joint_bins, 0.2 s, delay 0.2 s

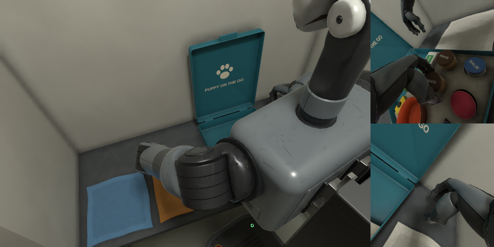R joints -30 25 1 130 12 -64 21, 393 -374 119, 0 0 -100, 98 -21 0, 44, tips 17 17 124, 26 77 125, 6 77 125, -13 40 67. L joints 51 21 -111 118 -3 -70 88, 238 -138 75, 0 -1 -100, -68 73 0, 64, tips 17 -6 123, 27 -87 125, 6 -87 124, -13 -41 65. Torso joints 752. Base. Camera -96 326 930, 59 -27 -76, -50 -86 -9

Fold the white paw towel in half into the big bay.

128 128 128 128 128 128 128 118 128 128 128 128 128 128 128 128 128 128 128 128 130 129 131 135 132 123 125 172 128 128 128 128 128 128 128 128 128 128 128 128 128 128 128 128
